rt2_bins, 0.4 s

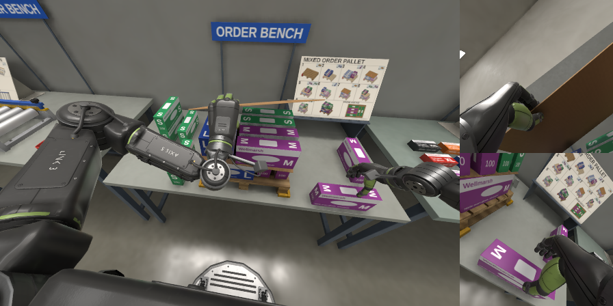R 472 -417 150, 0 -2 -100, 100 1 0, 68, tips 15 5 125, 21 88 125, 4 88 125, -13 89 122, -28 91 108. L 510 53 419, 97 0 -25, -25 1 -97, 0, tips 16 -39 124, 21 -52 126, 4 -51 126, -13 -50 121, -27 -50 109. Base. Camera 101 9 656, 68 10 -73, 14 -99 0

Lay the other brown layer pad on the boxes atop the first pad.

0 128 128 128 128 128 128 74 128 128 128 128 128 128 128 128 128 128 128 128 128 128 128 124 127 63 128 127 127 255 128 128 128 128 128 128 128 128 128 128 128 128 128 128 128 128 128 128
